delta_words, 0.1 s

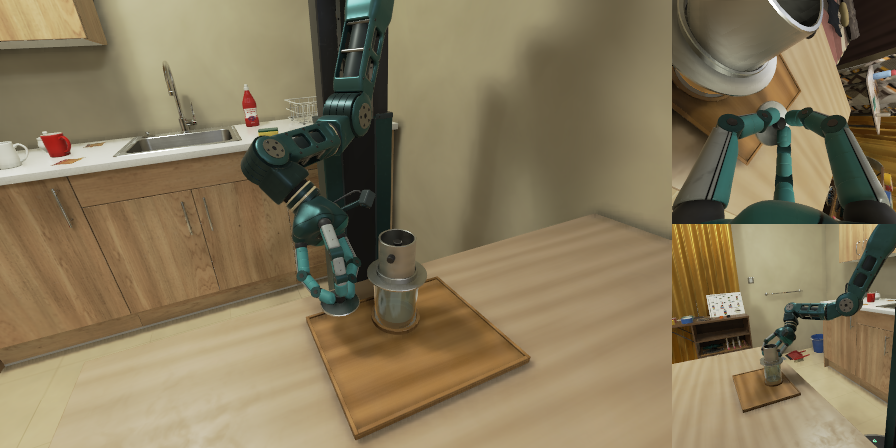R -14 299 374, 26 60 -76, -72 -40 -57, 12, tips 0 -15 153, 9 5 150, -15 9 152. Base. Camera 393, -3 45 89, 100 6 0

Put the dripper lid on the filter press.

R right 6 up 57 away 1 cw 7 close 12t500505498i500500500m506496497 B500500500
